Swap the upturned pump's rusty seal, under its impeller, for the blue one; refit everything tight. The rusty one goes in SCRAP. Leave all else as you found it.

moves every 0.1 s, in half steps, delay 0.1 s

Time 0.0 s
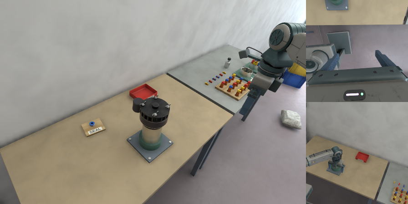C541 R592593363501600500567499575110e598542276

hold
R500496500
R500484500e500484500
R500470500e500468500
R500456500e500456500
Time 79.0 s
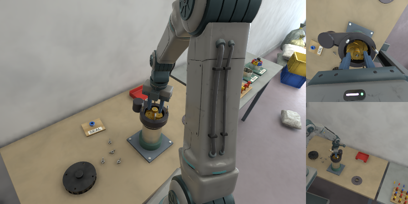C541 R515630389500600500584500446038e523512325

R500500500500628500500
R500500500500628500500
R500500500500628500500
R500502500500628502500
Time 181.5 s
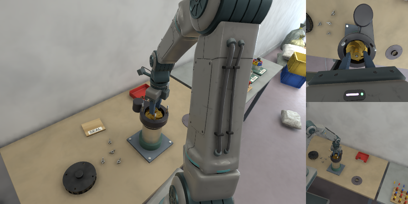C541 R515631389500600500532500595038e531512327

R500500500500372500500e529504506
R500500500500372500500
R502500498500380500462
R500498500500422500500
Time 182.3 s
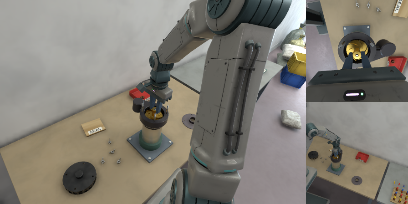C541 R515630389500600500428500569024e537512328

R500500500500596500500
R500500500500624500500
R498500502500628500500
R498500502500628500500
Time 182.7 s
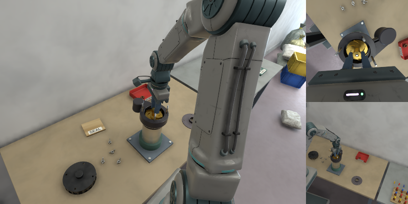C541 R515630389500600500486500599024e532512327

R498500502500628500500
R500500502500628500500
R499500504500628500500
R499500504500628500500
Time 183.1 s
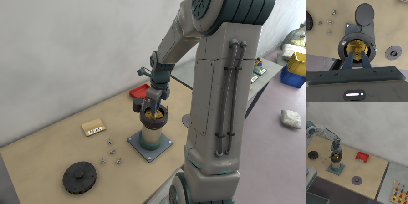C541 R515630389500600500568500573024e528512326

R499500504498628500500
R499500504500628500500
R499500504500628500500
R501500504500628500500
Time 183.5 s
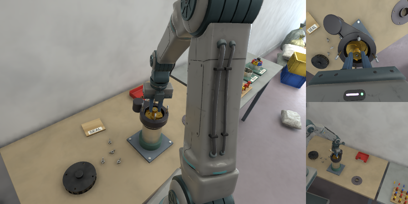C541 R515630389500600500600500493024e523512325

R501500504500628498500
R501502504500628498500
R501502504500630498500
R501502504500630498500
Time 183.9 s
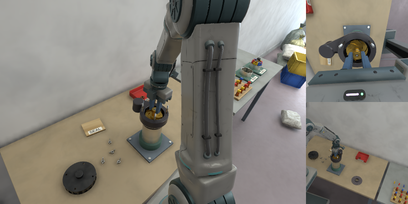C541 R515630389500600500557500418024e519512324

R502502502500628498500
R502502502498628500500e480504498
R502502502498628500500
R502502502498628500500
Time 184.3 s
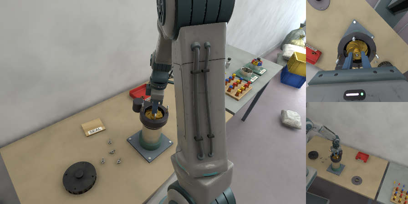C541 R515631389500600500472500404024e514513324

R502502502498620498500
R502502500498578498500
R502500500500534500500
hold
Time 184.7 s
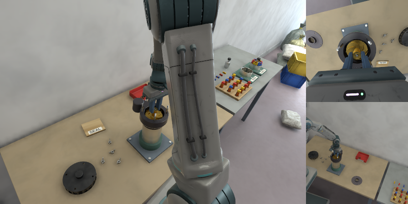C541 R515631389500600500418500443024e510514323

hold
R502500500500500500514
hold
hold
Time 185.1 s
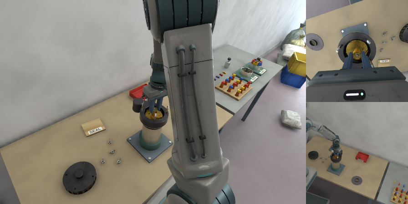C541 R515631389500600500417500444038e510514323

hold
R500500500500490500500
R500500500500450500500
R500500500500404500500
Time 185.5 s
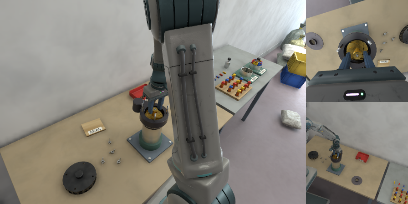C541 R515631389500600500425500434038e511514323

R500500500500378500500
R500500500500378500500
R500500500500404500500
R500500500500436500462
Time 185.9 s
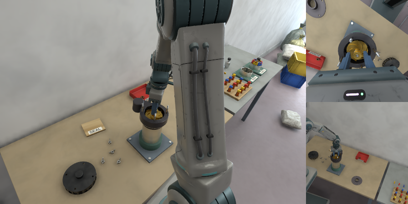C541 R515631389500600500494500400038e516513324

R500500500500468500500
hold
hold
R500500502502508500500
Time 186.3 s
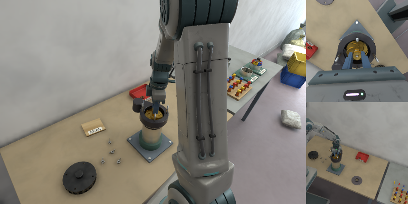C541 R515631389500600499508499400024e516513324

R500500502502540500500
R500500502500576500500
R500500502500598500500
R500500502500604500500
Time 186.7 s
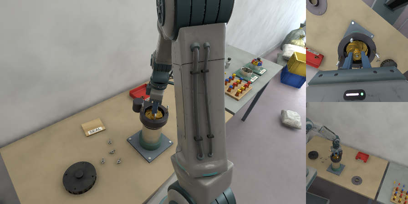C541 R515631389500600500468500405025e514513324

R500500502500604500500
R500500502500598500500
R500500502500566498500
hold
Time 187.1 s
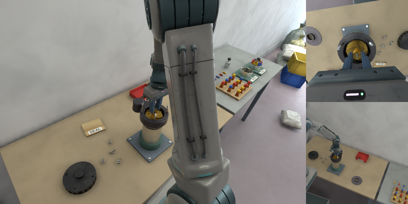C541 R515631389500600500419500442024e510514323

R502500500500508500500
hold
hold
R502500500500502500514
hold
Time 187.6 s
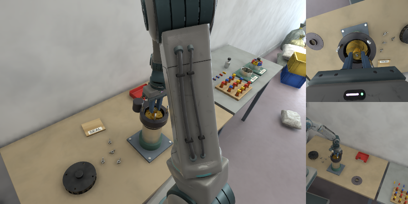C541 R515631389500600500418500443036e509514323

hold
hold
R500496500
R500490500
R500482500
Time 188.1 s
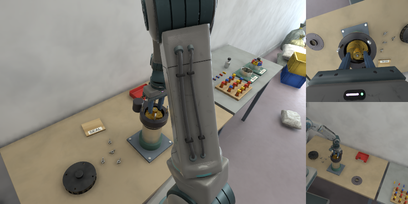C541 R515630389500600500417500443038e510514323

R500474500
R507458506500490500500
R522438515500472500500
R545440531500456500522
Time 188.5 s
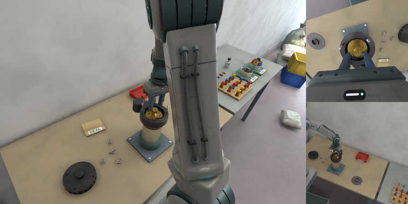C541 R516624390500600500420500440038e513511319

R574464548500450500500
R592492561500450500500
R599506567500452500500
R599516565500450500500e532526572
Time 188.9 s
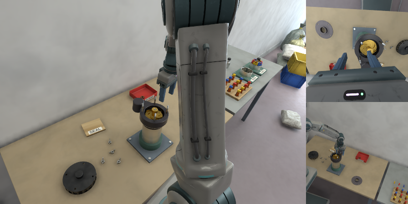C541 R531617400500600500445500417060e518514327

R598524563500450500500
R596532562500450500500
R594540562502450500500
R588552559502450500500
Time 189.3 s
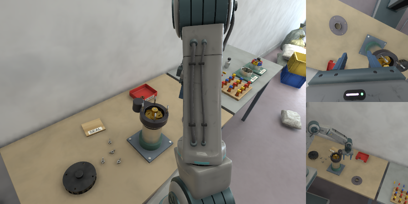C541 R551622412500600499477499403060e526521343

R583564553502450500500
R574576550502450500500
R567586542502452500500
R556596536500452500500
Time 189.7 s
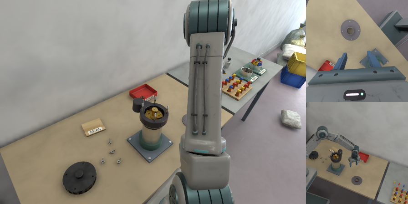C541 R567636423500600500511500401060e537533357

R545604529500450498500
R534610523502450498500
R525612517502450500500
R516610509502452500500
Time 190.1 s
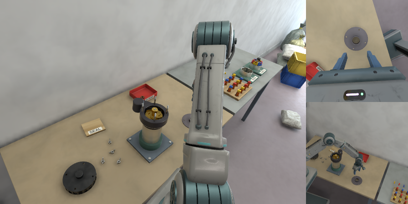C541 R576657429500600500544500410060e546547367

R509602506502450500500
R502576502502462500500
R502536500500480500500
R500508500
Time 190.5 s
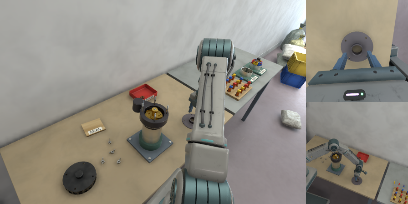C541 R578676430500600500569500427060e551557372

hold
hold
R500518500
R500536498
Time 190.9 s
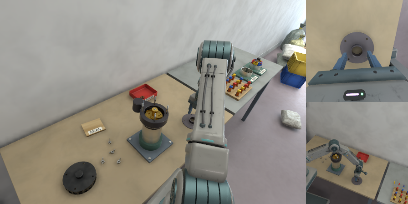C541 R578676430500600500569500428060e551557372

R500542498
R500532500
R498520500
R500512500500500500460
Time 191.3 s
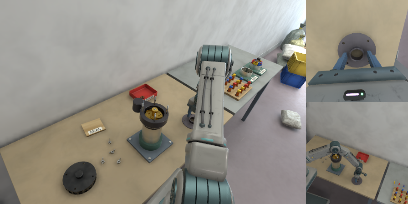C541 R578684429500600500569500428060e552562374

R500504500500500500460
R500502500500500500460
R500500500500500498490
R500498500500500498490
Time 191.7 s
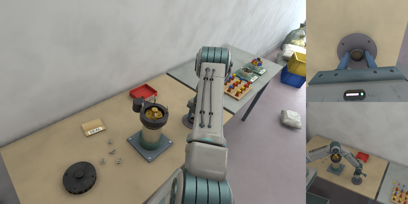C541 R578684430500600500569500428045e552562374

R500490500500500500490
R500474500
R498444500
R496418497
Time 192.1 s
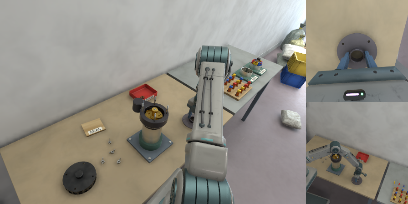C541 R578681430500600500569500428045e551559373

R493400494
R489392492
R484390491
R476392485
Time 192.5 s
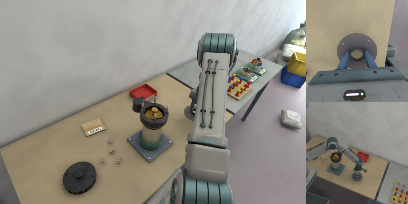C541 R577661429500600500569500428045e547545365

R469396480
R464398476
R455404471
R446410467
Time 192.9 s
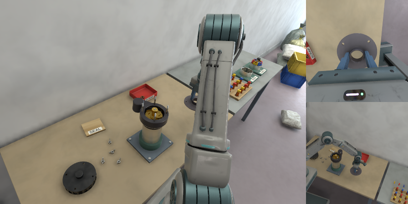C541 R569638424500600500569500428045e541531355

R439418459
R432426454
R424438450
R419446447500496500500
